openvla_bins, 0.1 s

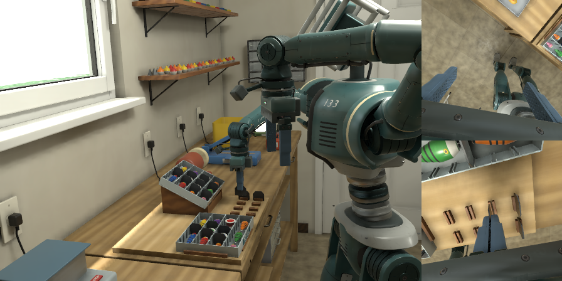R 109 169 1580, 5 98 21, 28 -22 93, 1. L 141 25 902, 5 97 22, -8 -21 97, 110. Base. Camera 603, -5 -97 -22

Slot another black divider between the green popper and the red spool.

125 127 116 128 128 128 0 128 128 128 128 128 128 255 128 128 128
